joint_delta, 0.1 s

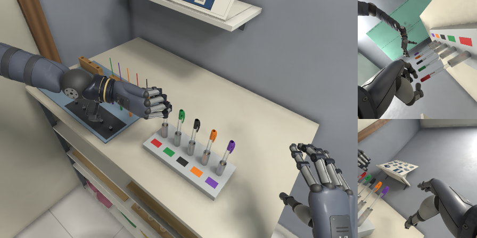R joints 11 61 -39 94 26 38 30, 542 -253 179, 68 60 -42, 31 28 91, 96, tips 15 -12 123, 21 106 124, 4 106 125, -13 107 122, -28 104 102. L joints 48 53 -82 108 -122 -10 94, 549 76 179, 93 -34 -12, 34 94 2, 5, tips 18 -33 106, 18 -62 108, 6 -44 74, -10 -40 66, -21 -39 59. Torso joints 815. Base. Camera 214 -182 553, 58 38 -72, 61 -79 8

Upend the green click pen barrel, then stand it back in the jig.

Rt500500500i500500500r500500500 L501502503504503504499501t500501500i500500500m500500501r500500500l501500500 B500500500
